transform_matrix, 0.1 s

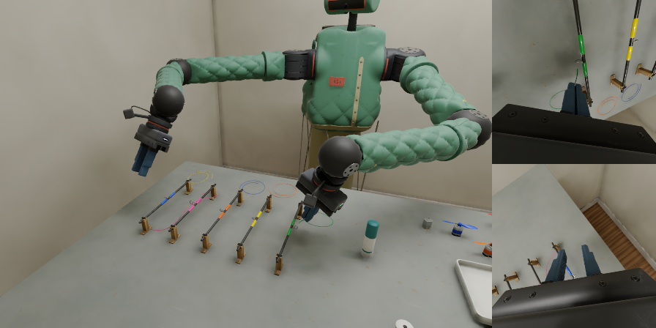R 894 -605 949, 49 -30 -82, -53 -85 0, 30. L 888 -138 855, -23 -25 -94, -55 -76 34, 1. Camera 1506 -152 1304, -87 -21 -44, -22 97 -2
right matrix: 0.695 -0.527 0.489 0.894 -0.432 -0.850 -0.302 -0.605 0.575 -0.002 -0.818 0.949; gripper: 0.030
left matrix: 0.800 -0.552 -0.234 0.888 -0.599 -0.759 -0.254 -0.138 -0.037 0.344 -0.938 0.855; gripper: 0.001

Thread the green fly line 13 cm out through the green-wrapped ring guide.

left matrix: 0.800 -0.553 -0.233 0.889 -0.599 -0.759 -0.254 -0.143 -0.037 0.343 -0.939 0.848; gripper: 0.004
